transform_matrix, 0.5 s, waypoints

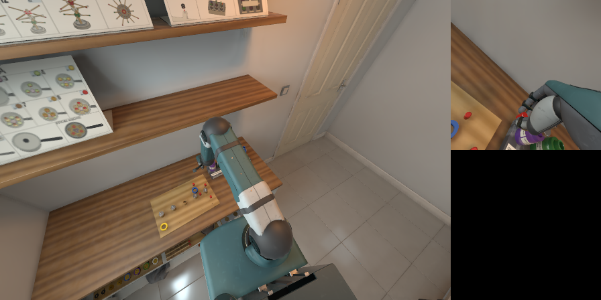R 628 110 185, 0 0 -100, 99 16 0, 8, tips 16 35 124, 21 57 125, 4 58 125. Base. Camera 13 148 1059, 61 -21 -76, -33 -94 0
matrix: -0.157 0.988 0.003 0.628 0.988 0.157 0.005 0.110 0.005 0.003 -1.000 0.185; gripper: 0.008; thumb: 0.016 0.035 0.124; index: 0.021 0.057 0.125; middle: 0.004 0.058 0.125
base: 0.000 0.000 0.000

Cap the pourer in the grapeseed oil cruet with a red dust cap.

matrix: -0.027 1.000 0.003 0.674 1.000 0.027 0.005 0.032 0.005 0.003 -1.000 0.233; gripper: 0.000; thumb: 0.016 0.043 0.121; index: 0.020 0.052 0.123; middle: 0.004 0.055 0.124
